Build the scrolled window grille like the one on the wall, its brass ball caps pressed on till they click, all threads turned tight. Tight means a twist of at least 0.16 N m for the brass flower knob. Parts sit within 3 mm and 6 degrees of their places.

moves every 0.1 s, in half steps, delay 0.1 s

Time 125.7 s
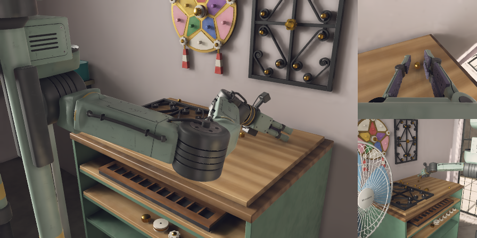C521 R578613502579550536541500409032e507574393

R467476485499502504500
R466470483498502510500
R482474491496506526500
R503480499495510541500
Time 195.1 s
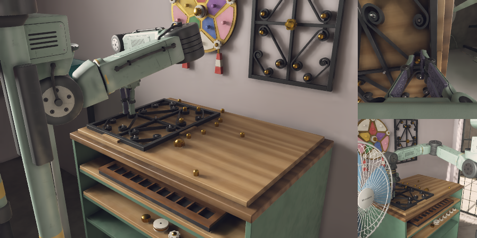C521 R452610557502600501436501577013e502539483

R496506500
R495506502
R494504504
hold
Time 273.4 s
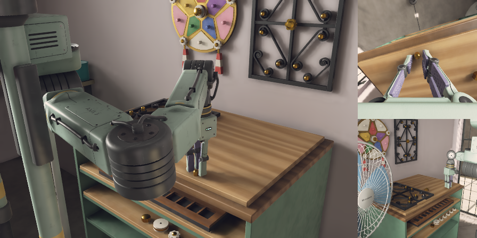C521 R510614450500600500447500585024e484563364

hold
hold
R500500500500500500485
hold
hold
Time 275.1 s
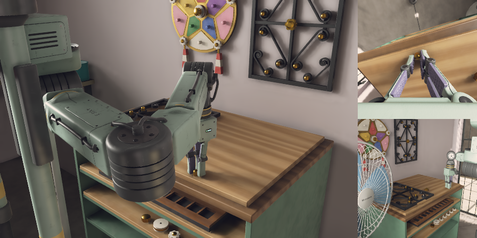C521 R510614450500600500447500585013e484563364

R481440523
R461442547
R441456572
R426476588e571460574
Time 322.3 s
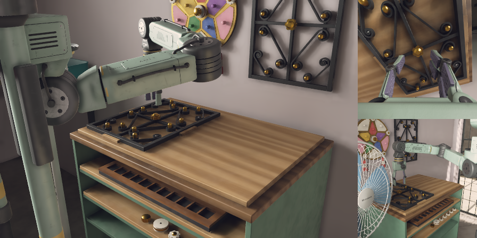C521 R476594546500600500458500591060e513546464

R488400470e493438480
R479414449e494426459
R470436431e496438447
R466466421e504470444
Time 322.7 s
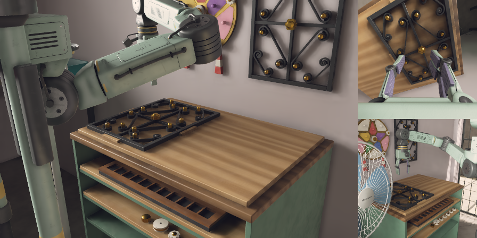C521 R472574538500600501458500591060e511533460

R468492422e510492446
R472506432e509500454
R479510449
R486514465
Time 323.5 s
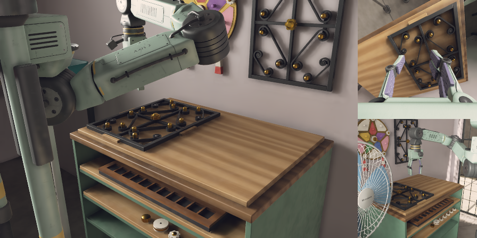C521 R464574519500600500458500591060e513530445

hold
hold
hold
hold
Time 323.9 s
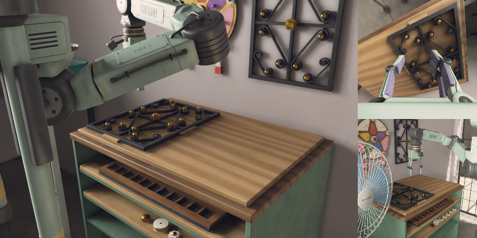C521 R464575519500600500458500591060e514530445

hold
hold
hold
hold
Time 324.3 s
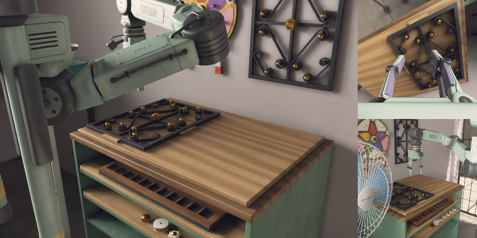C521 R464575519500600500458500591060e514530445

done
